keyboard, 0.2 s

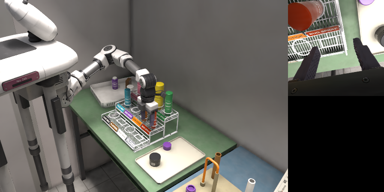R 24 807 1130, 0 100 0, 59 0 -80, 60. Base. Camera 958, 0 51 86, 100 -1 0

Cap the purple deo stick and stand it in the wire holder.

> d43 f14 s20
